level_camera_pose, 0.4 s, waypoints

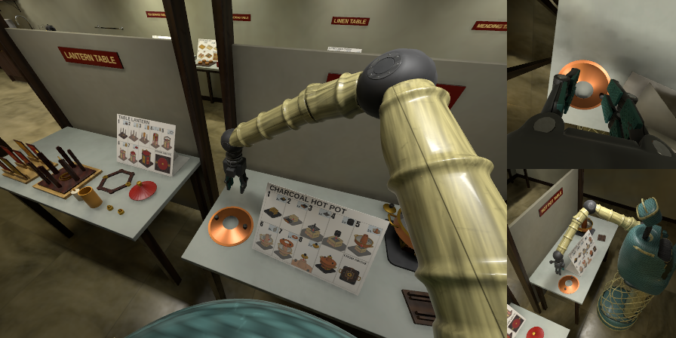R -74 627 588, 0 100 -1, 95 0 -32, 50. Base. Camera 812, 0 67 74, 100 0 0
R482657397500600499595500468050 B500500500

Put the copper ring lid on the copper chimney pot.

R459673385500600499595500468050
